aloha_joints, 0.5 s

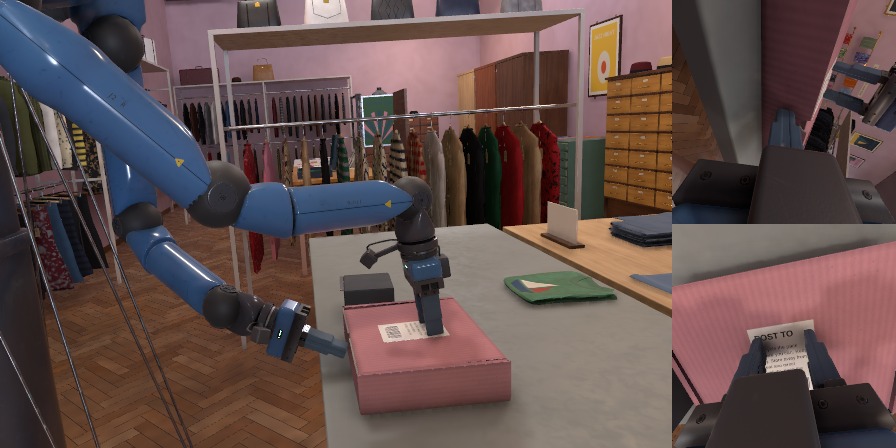R joints -17 35 53 -2 -82 18, 638 -48 78, 12 0 -99, -1 -100 0, 47. L joints -48 -7 79 103 34 -1, 476 -39 39, 91 -19 -37, 36 -8 93, 0. Torso joints 753. Base. Camera 429 -891 430, 6 98 -19, 99 -8 -7
[-0.830, -0.116, 1.383, 1.805, 0.586, -0.022, 0.00, -0.305, 0.618, 0.932, -0.038, -1.434, 0.314, 0.50, 0.753, 0.000, 0.000, 0.000]

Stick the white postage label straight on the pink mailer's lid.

[-0.826, -0.113, 1.380, 1.806, 0.583, -0.025, 0.00, -0.318, 0.537, 1.054, -0.034, -1.488, 0.325, 0.51, 0.753, 0.000, 0.000, 0.000]
